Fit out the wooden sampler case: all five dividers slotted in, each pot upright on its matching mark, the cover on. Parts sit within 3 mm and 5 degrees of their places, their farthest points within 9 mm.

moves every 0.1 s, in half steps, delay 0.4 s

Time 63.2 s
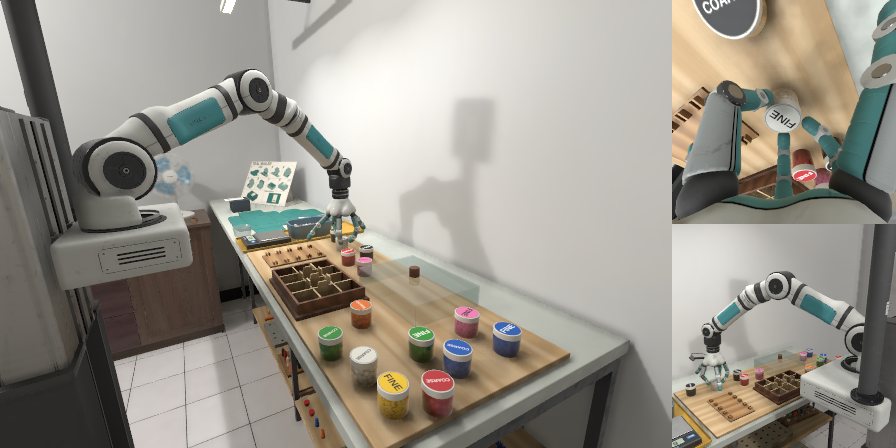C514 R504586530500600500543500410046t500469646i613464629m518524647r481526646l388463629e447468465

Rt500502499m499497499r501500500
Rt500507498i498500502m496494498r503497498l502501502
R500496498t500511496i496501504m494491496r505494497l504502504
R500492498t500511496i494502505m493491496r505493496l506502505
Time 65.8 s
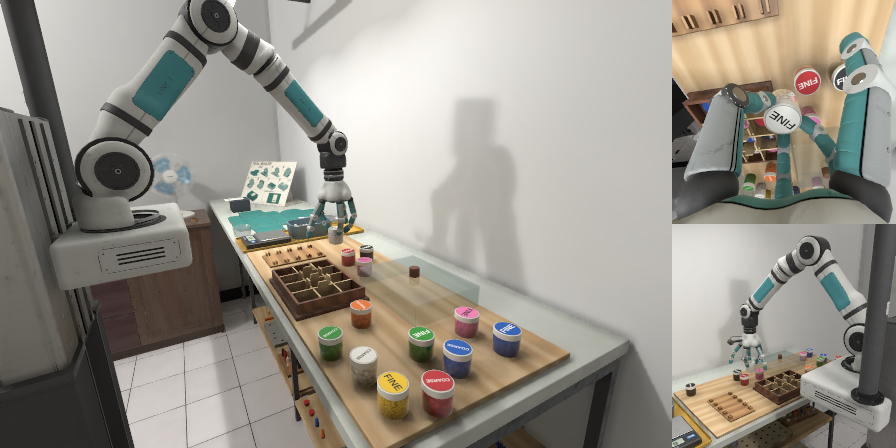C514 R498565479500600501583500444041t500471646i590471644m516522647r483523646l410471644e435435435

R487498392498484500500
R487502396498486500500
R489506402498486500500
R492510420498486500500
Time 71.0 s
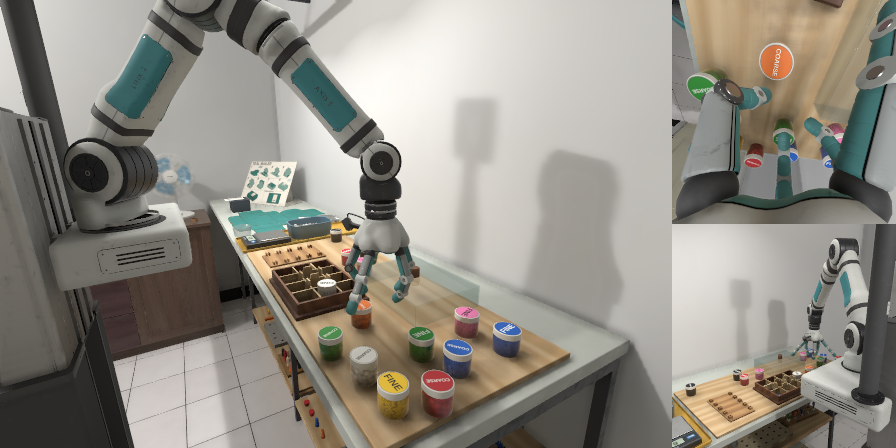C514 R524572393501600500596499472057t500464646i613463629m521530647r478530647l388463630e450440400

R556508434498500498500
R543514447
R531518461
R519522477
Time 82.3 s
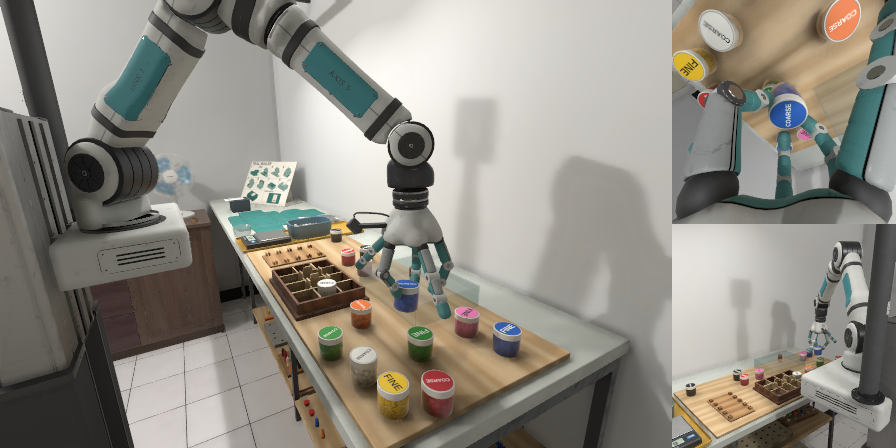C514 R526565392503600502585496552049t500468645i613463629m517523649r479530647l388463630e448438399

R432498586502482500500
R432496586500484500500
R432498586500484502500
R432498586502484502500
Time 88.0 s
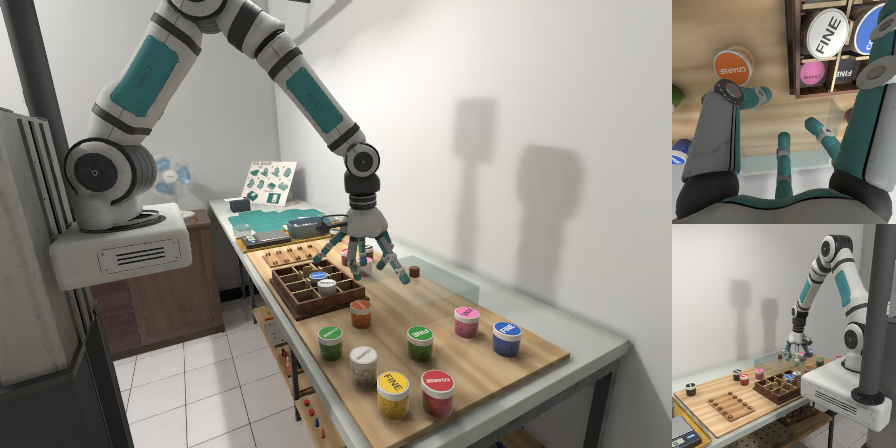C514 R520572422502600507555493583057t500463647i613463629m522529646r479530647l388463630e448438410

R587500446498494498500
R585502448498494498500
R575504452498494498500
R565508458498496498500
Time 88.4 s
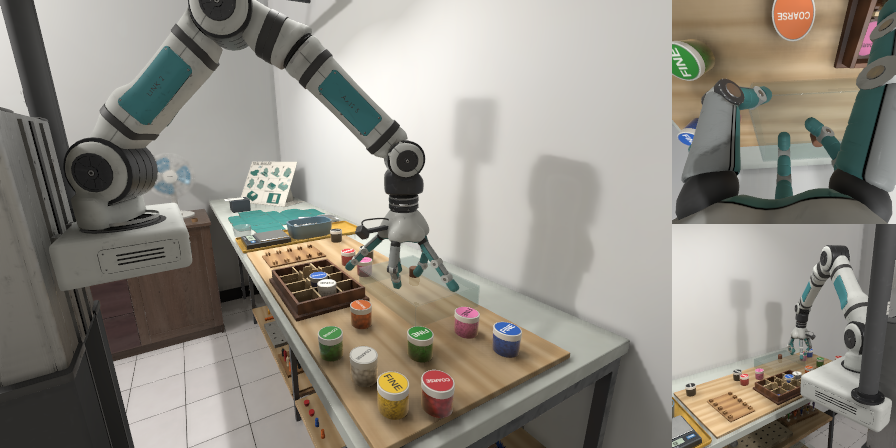C514 R539572410501600506551494586057t500463647i613463629m522529646r479530647l388463630e459448406

R551512467498496498500
R539518475498496498500
R522522485498498500500
R510524494498498500500
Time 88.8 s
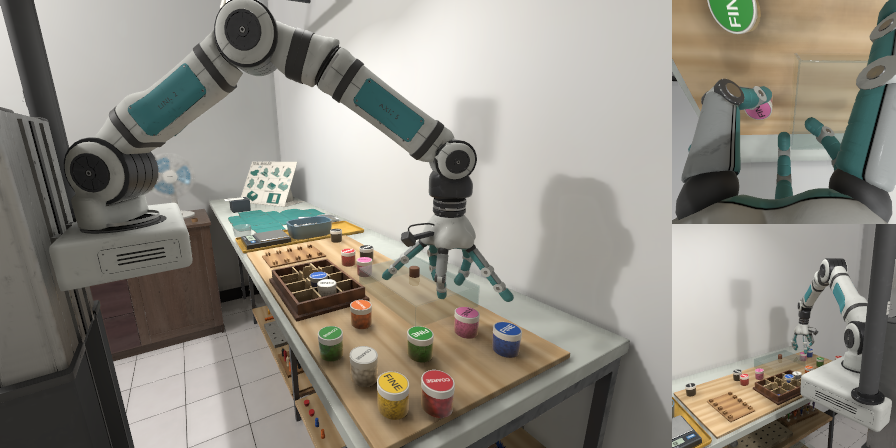C514 R559574398501600504546495589057t500463647i613463629m522529646r479530647l388463630e469461401

R502514500
R498504500
hold
hold
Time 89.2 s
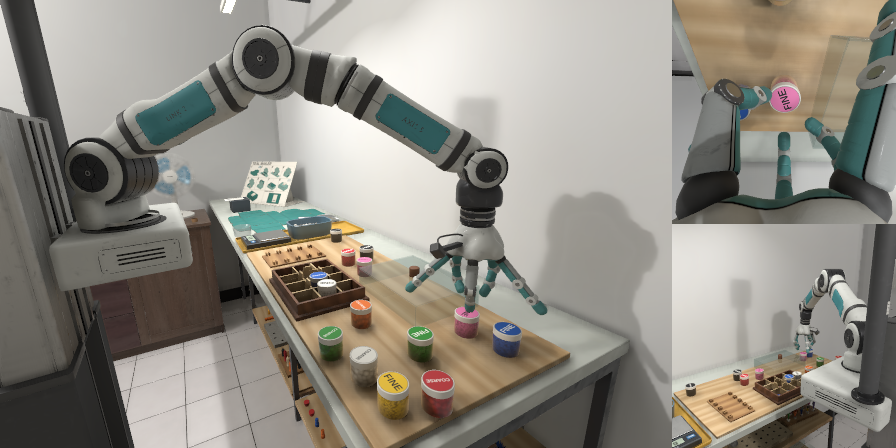C514 R565579394501600503544497590057t500463647i613463629m522529646r479530647l388463630e474470399

hold
hold
R496498502
R496496504
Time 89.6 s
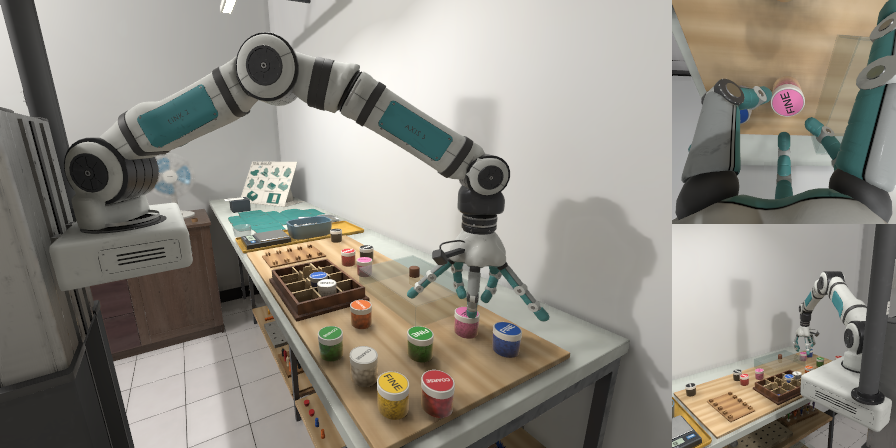C514 R565579394501600503544497590057t500463647i613463629m522529646r479530647l388463630e474470399

hold
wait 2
R498512500
R498524500
R498526500
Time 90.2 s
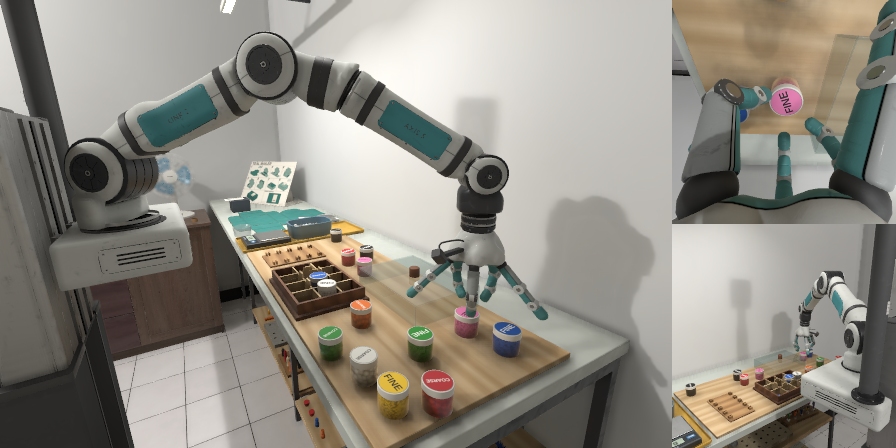C514 R565579394501600503544497590057t500463647i613463629m522529646r479530647l388463630e474470400

R498520500
R496514500
R498508500
hold
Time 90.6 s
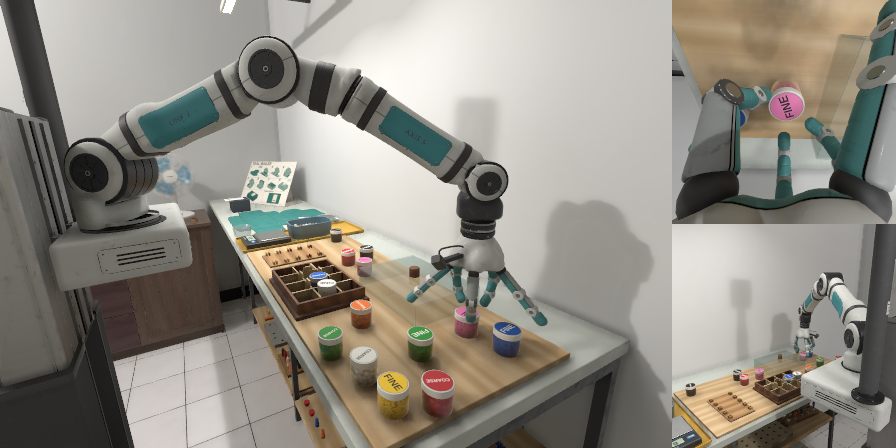C514 R565584394501600503544497590057t500463647i613463629m522529646r479530647l388463630e475472400

R498500500
hold
hold
Rt500506500m496495501
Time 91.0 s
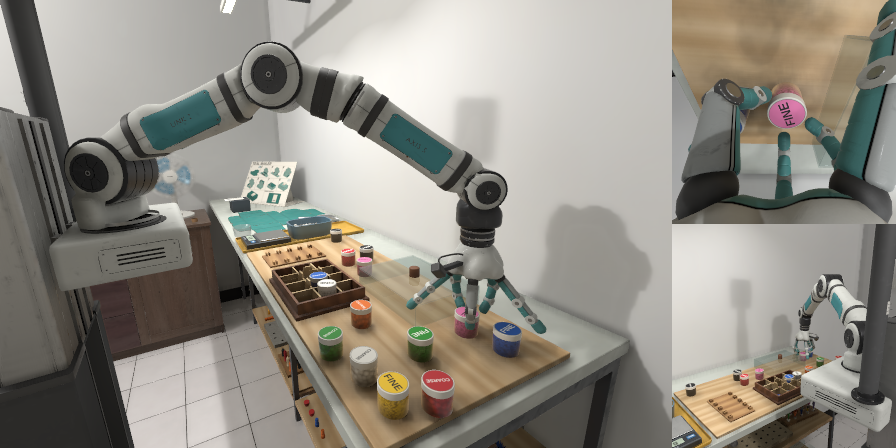C514 R565586394501600503544497590057t500463647i613463629m522529646r479530647l388463630e475473399

hold
Rm496495501
Rt500504500m495494500
Rt500505499m495493499
Rt500506498m495492498
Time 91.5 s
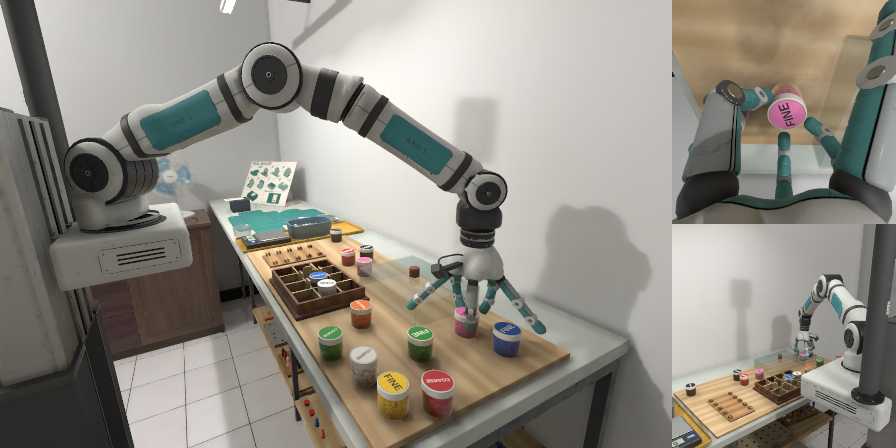C514 R565586394501600503544497590052t500467647i613463629m519527647r479530647l388463630e475473399

Rm494490497
Rt500507497m494489496
Rt500507496m494488495
Rm495487495
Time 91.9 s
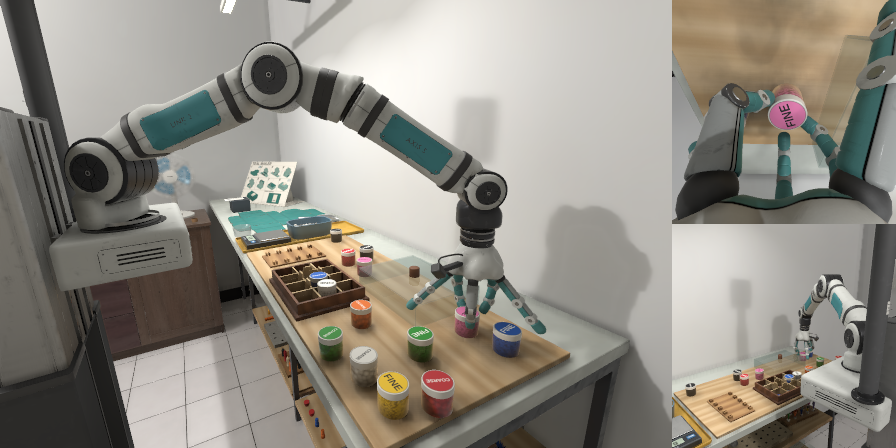C514 R565586394501600503544497590049t500469647i613463629m517524648r479530647l388463630e475473400

hold
hold
hold
hold
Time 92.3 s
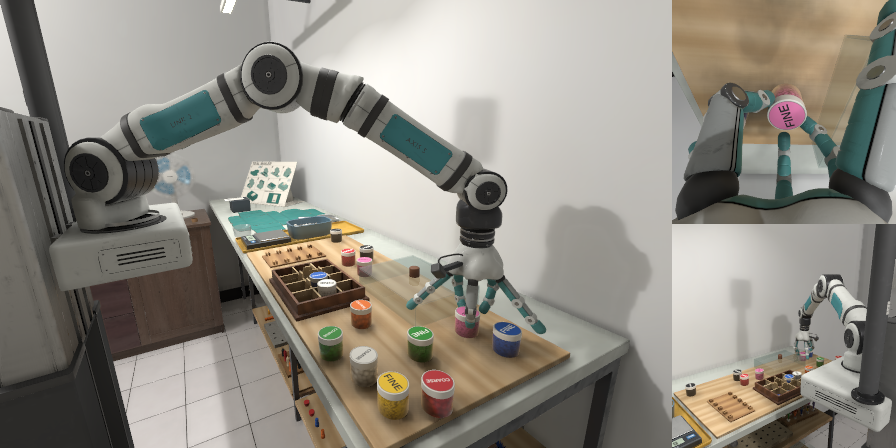C514 R565586394501600503544497590048t500468646i613463629m516523648r479530647l388463630e475473400

hold
R498498498
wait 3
R496482500
R496466500
R496452502500502498500
R494448504
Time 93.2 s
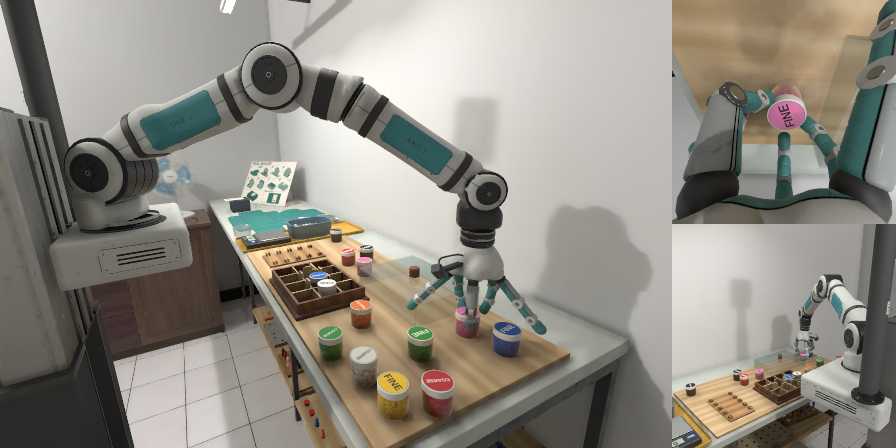C514 R565586394501600503544497590048t500468646i613463629m516523648r479530647l388463630e475473399

R488448506500502500500
R482452510500504502500
R476458517500504500500
R471464521500504500500
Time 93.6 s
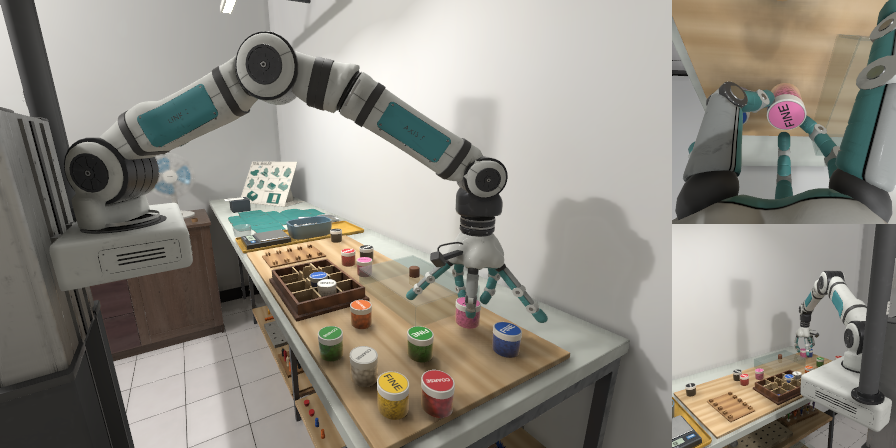C514 R564576395502600503545496589048t500468646i613463629m516523648r479530647l388463630e473468400

R463470523500504500500
R459476527500504500500
R453482533500504500500
R449486537500504500500
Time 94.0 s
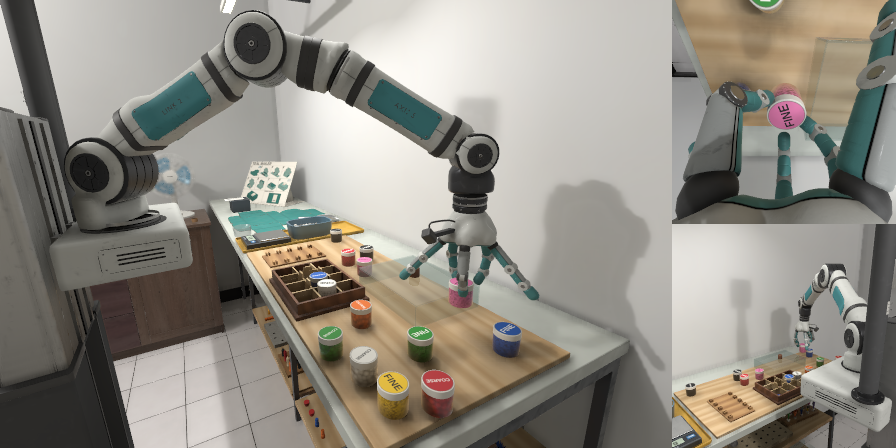C514 R560569398502600503547496588048t500468646i613463629m516523648r479530647l388463630e468459401

R441492542500504502500
R433496548500506502500
R423496554500506500500
R416496558500504500500
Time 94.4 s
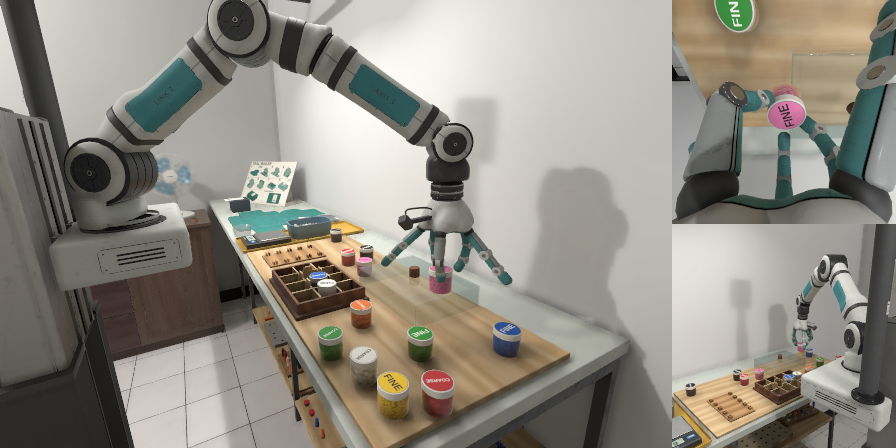C514 R550565405502600503550496586048t500468646i613463629m516523648r479530647l388463630e461450405

R412498560500504500500
R414498560502506502500
R414498560502506502500
R414498560500506502500
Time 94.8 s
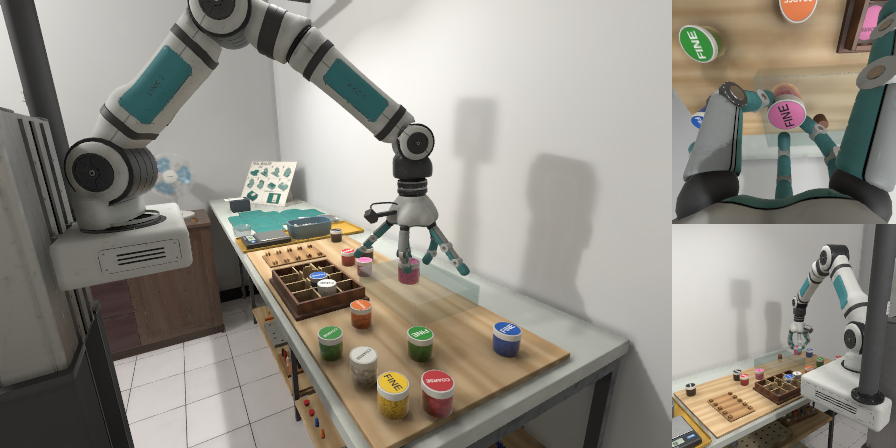C514 R535565417503600502553497584048t500468646i613463629m516523648r479530647l388463630e451441410

R414498560500504500500
R414498560502504500500
R414500558502504502500
R416500558500504502500
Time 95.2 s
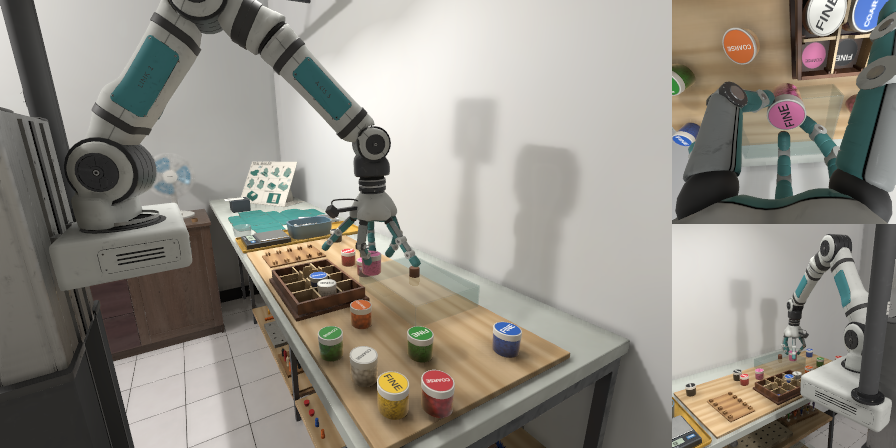C514 R516565431502600502557497582048t500468646i613463629m516523648r479530647l388463630e440433415

R419502556
R425504552502502500500
R439510542502504500500
R453514531
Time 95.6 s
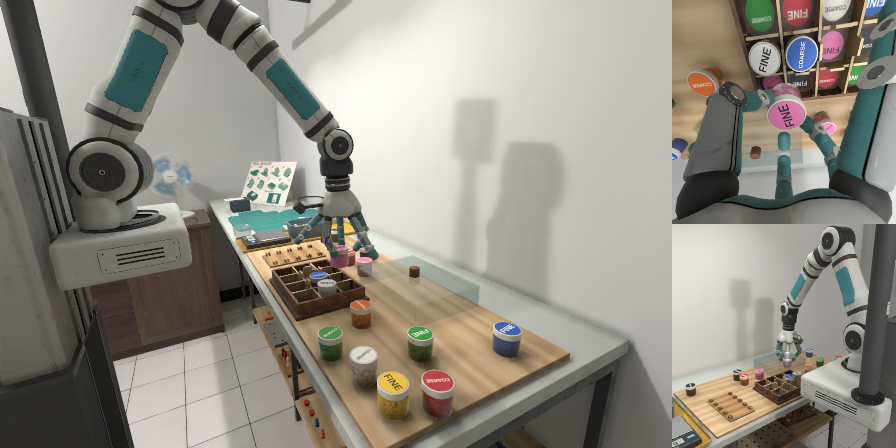C514 R497565444502600502560497580048t500468646i613463629m516523648r479530647l388463630e430428419

R472520519500502502500
R486522506
R496516500
hold
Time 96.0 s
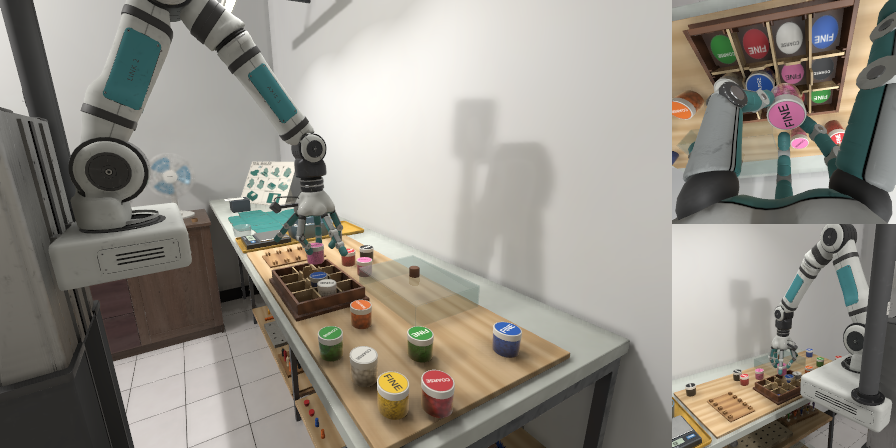C514 R483568455503600502562496579048t500468646i613463629m516523648r479530647l388463630e424427422

hold
hold
hold
hold
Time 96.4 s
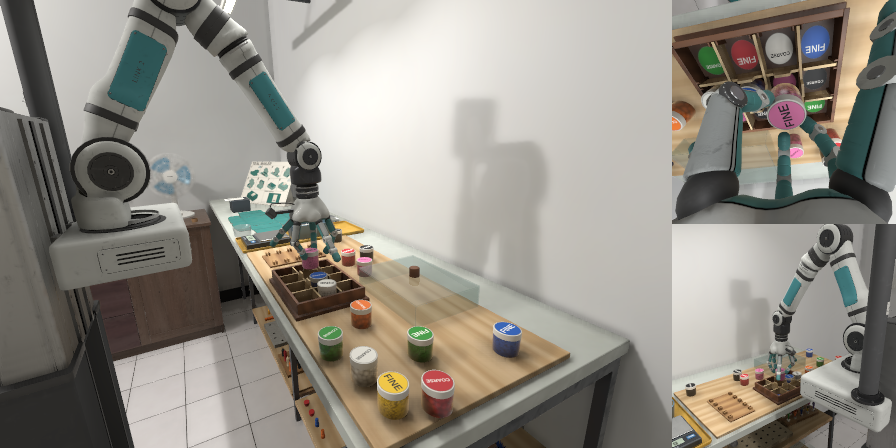C514 R483571456502600502562497578048t500468646i613463629m516523648r479530647l388463630e426428424

R500498496
hold
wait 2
R498512498
R498526498
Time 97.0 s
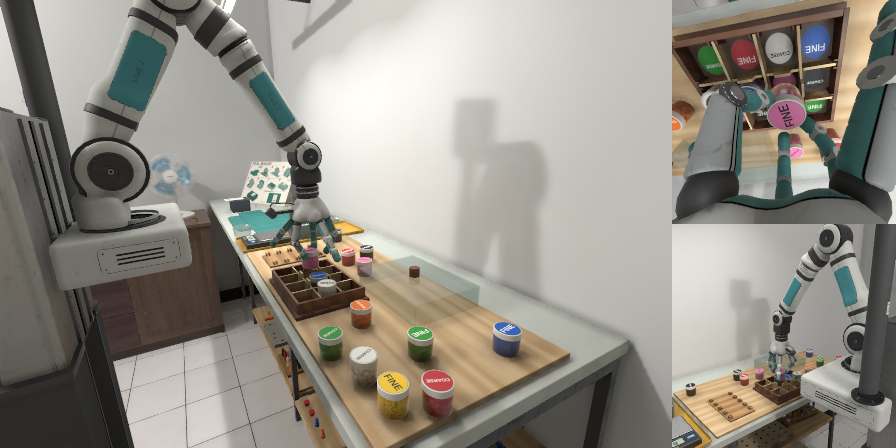C514 R483571456502600502562497578048t500468646i613463629m516523648r479530647l388463630e426428424

R498534498
R500536498
R498534496
R498528496
